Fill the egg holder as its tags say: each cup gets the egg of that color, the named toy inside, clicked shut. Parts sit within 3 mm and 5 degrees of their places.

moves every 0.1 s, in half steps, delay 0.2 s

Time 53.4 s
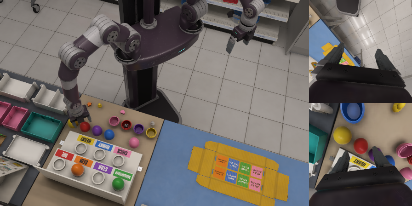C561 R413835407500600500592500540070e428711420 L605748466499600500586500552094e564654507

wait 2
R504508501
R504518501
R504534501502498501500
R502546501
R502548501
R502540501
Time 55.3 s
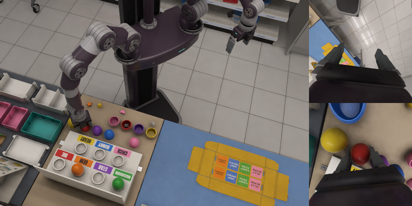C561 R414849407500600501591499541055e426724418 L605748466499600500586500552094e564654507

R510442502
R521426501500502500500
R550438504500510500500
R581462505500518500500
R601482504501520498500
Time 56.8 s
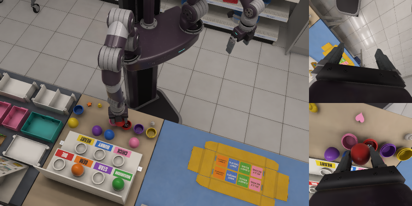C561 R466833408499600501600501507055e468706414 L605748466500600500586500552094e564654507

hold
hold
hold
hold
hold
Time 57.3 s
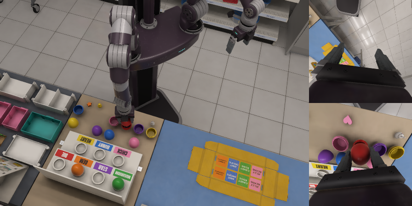C561 R472832408500600501600500502055e473706416 L605748466499600500586500552094e564654507

R499514502
R500528500
R499536502
R498538499
R497534501
R499524502
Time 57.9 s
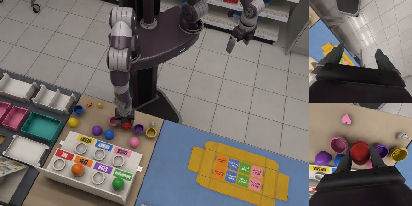C561 R472837407500600501600500502055e473711415 L605748466499600500586500552094e564654507

R499516502
R501520503
hold
R499518502
hold
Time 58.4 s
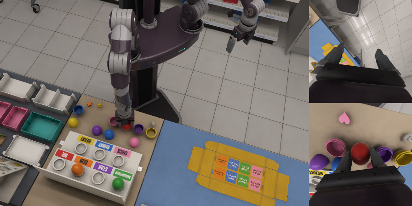C561 R472842407500600500600500503055e473716416 L605748466499600500586501552094e564654507

R499518502500502500500
hold
hold
R500502500
R500482500
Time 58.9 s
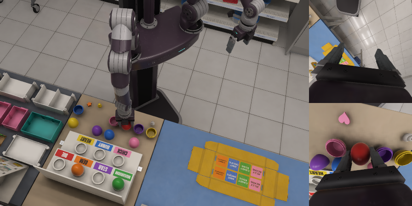C561 R472842407500600499600500502055e473716417 L605748466499600500586501552094e564654507

R496444499
R488414493
R462422475
R437446457
R422472445
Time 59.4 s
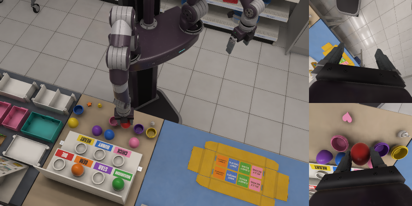C561 R471832406500600499600500502055e472706417 L605748465499600500586500552094e564654507

R419486442
R432494453
R451494466
R462494475e466496466 Le500502500
R467494479e469498475 Le500504500
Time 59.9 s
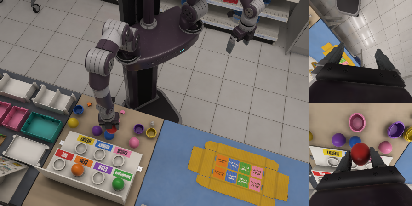C561 R453824393501600501600499502055e456698403 L605748465499600500586500552094e564654507

R467498481e476502495
R452496469e488502504 Le501498498
R432492455
R415490442
R408490437
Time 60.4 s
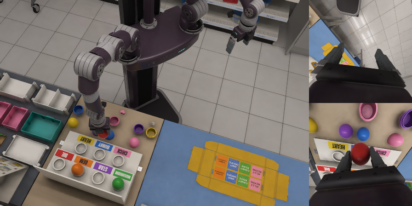C561 R442824386500600500600500502055e448698399 L605748466499600500586500552094e564655507

R407490435
R409490436
R411490436
R411490436497500503500
R409494436493500506500
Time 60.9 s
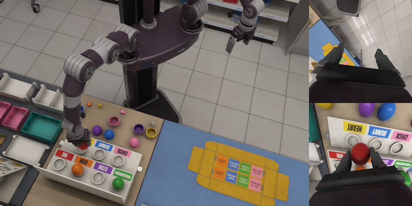C561 R419821370501600501600499502055e438704400 L605748465499600500586500552094e564654507

R411496436491500507500
R425498444491500507500
R447498460493500506500
R472498479
R490498492
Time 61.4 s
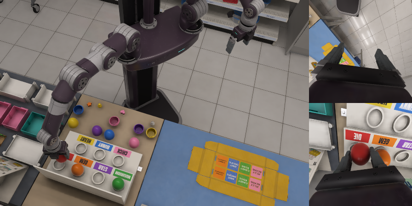C561 R396820354498600497600502502055e430720400 L605748465499600500586500552094e564654507

R500498500497500501500
hold
hold
hold
R500510500
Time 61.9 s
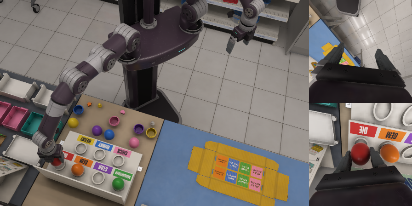C561 R392820351496600494600504502055e429724400 L605748466499600500586500552094e564654507

R500522500501500498500
R502534501503498499500
R502538501
R502530501500500500500
R501518503500500500513
